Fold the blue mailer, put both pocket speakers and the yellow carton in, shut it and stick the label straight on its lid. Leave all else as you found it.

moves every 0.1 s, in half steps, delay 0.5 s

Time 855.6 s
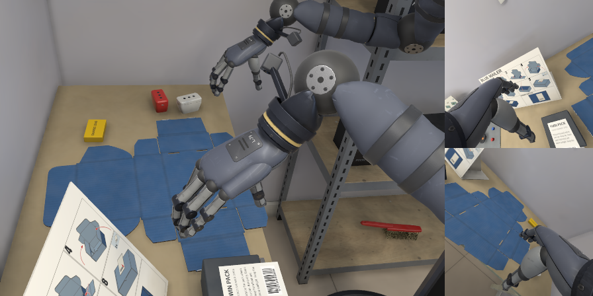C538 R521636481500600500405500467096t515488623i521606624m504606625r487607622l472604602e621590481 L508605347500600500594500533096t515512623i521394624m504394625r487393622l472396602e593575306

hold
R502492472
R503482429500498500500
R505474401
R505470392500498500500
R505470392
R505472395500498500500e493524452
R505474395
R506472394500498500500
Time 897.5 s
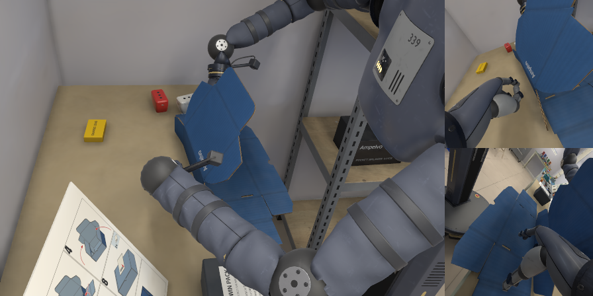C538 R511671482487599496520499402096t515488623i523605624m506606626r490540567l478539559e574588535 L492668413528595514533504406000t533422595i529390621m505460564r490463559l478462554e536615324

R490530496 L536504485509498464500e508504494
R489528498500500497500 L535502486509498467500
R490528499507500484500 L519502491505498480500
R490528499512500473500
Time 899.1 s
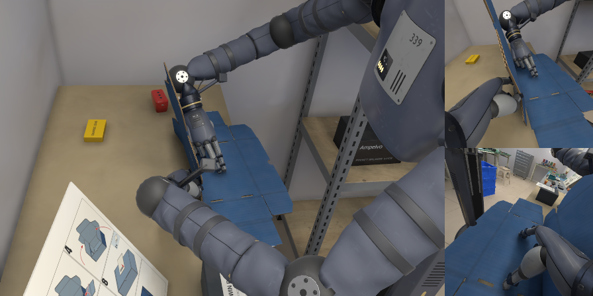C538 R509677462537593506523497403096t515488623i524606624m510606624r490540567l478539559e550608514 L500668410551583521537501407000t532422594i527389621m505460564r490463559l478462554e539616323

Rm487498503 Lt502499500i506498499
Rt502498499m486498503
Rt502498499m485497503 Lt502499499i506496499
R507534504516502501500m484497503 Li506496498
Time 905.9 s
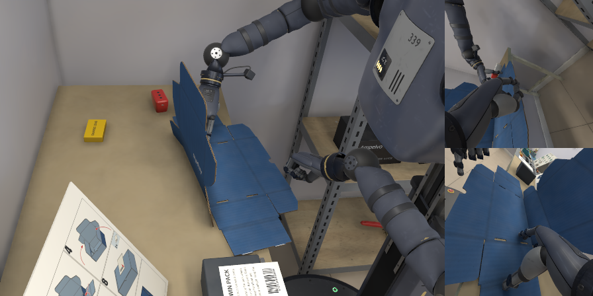C538 R503678485493600498486497401096t515487623i523605624m506606625r490540567l479539559e573594532 L558680438457590500531514406000t533422594i529390621m505460564r490463559l478462554e608639338

Rt500504502m499502502 L480454498
Ri501501500 L474454498i497501500
Rt500505501m500502502 L462454497
L450454495
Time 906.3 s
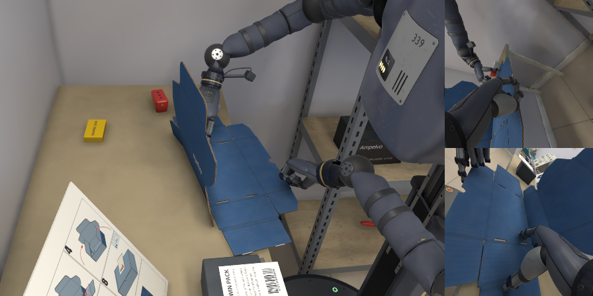C538 R503678485492600498485497401096t515485622i523605624m507605624r490540567l479539559e572595531 L556683437454589497531513406000t533422594i530390621m505460564r490463559l478462554e607639339

Rt500504502m500502502 L437456491498496493500i495500500
Ri500501500 L430462487497494486500i495500501
L424472484495492479500i495500501
L426484483491490472500i494500501
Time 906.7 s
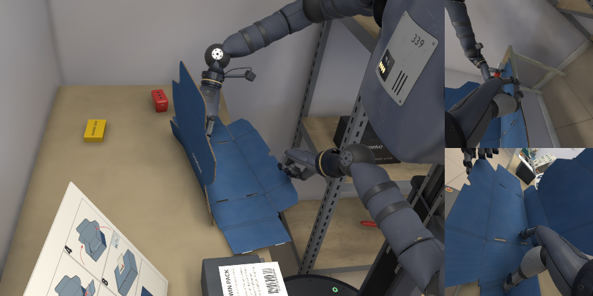C538 R503678485492600497485496401096t515487622i524606624m506606625r490540567l479539559e573595531 L553674436455589497530512405000t533422594i533391621m505460564r490463559l478462554e604640338

L427496484490490466500i494499500
Rt500505501m499502501 L432508485493492466500i494499500
L447522489496494475500i494498499
L464534491497496486500
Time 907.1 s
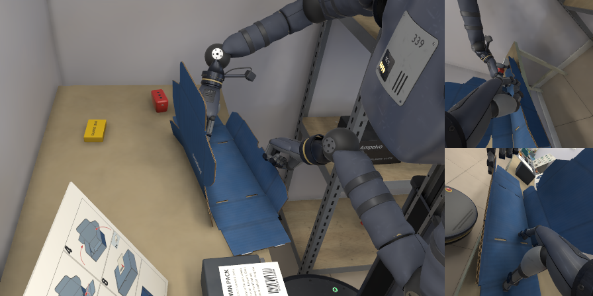C538 R503678485491600497485496401096t515487623i524606624m507606625r490540567l479539559e573595531 L542665433460592495532509406000t533422594i531391622m505460564r490463559l478462554e596641340

L476540494
L480548495i498499500
Rt501504501 L479558494
Rt501502500 L479562494i499499500
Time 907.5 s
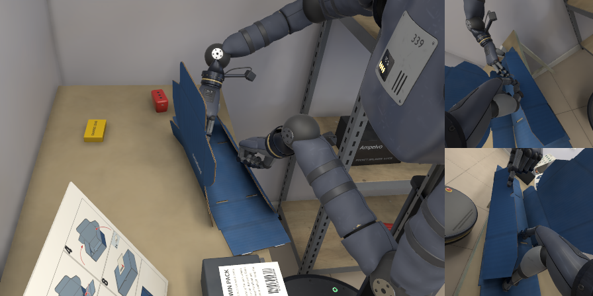C538 R503678485491600497485496401096t515487622i524606624m507606626r490540567l479539559e573595531 L530665430482598489537496407000t533422594i528390622m505460564r490463559l478462554e583641346

Rt501500500m501503500 L480564492i500497499
Rt501497499
Rt502496499 L483550495478494491500i500504502
Rm501504500 Li499509504
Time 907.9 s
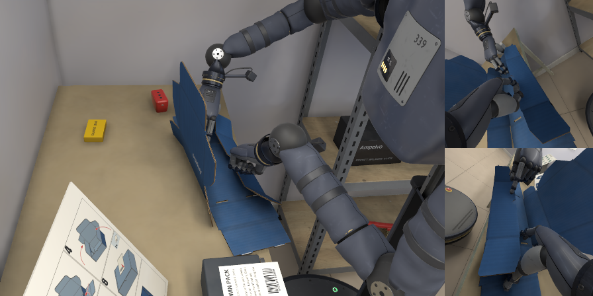C538 R503678485491600497485496401096t514488622i524606624m505606626r490540567l479539559e573596531 L528669429484598493536499407000t533422594i525391622m505460564r490463559l478462554e581640345

Rm501505501 L486536495i497513507
Li495515508
L490538496i494519509
L494544497i493520510
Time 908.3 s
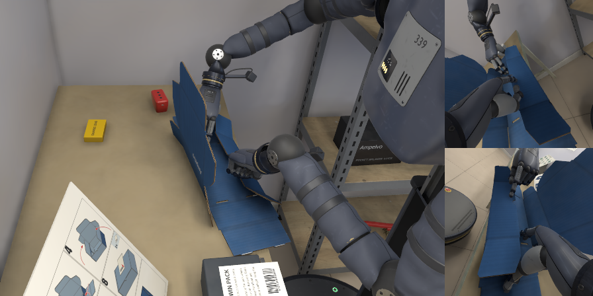C538 R503678485491600496485495401096t514486621i524606624m506605625r490540567l479539559e573596531 L527673429483598497535504406000t533422594i530376614m505460564r490463559l478462554e582640342

Rm501506500 L500550497i492523511
L498552496i492524511
Rt502498499m501506500 L496548493i493527512
Rm501507500 Li493530513
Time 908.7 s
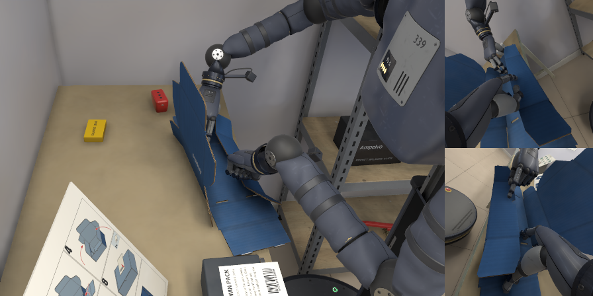C538 R503678485491600496485495401096t515486621i524606624m506605625r490540567l479539559e573596531 L526673429484599497535503406000t533422594i533374613m505460564r490463559l478462554e581640342

Li493531513
Rt502498500 Li493534513
Rm501506500 Li494535513
Li494537513
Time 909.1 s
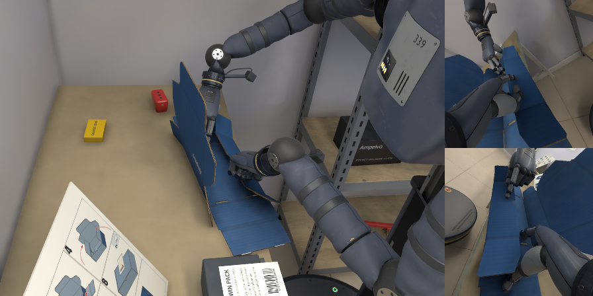C538 R503678485491600496485495401096t514486621i524606624m506605625r490540567l479539559e573596531 L528675430483599498535504407000t533422594i531373612m505460564r490463559l478462554e583640342

Rm501507500 Li494538513
L490546485i494540512
Li494540512
Li494540511
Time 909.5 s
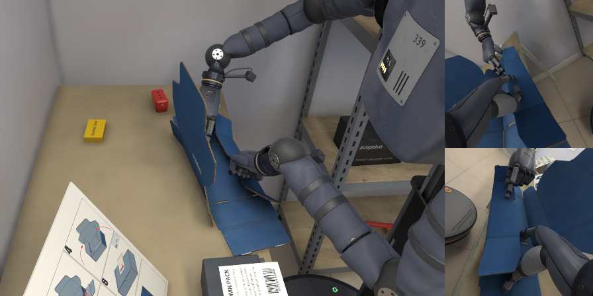C538 R503678485491600496485495401096t515485621i524606624m506606625r490540567l479539559e573596531 L528675431483599499535505407000t533422594i530375614m505460564r490463559l478462554e583640342

hold
Li494540511
Li494540511
Rm501507501
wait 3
Rt502498499
hold
Rm501504499
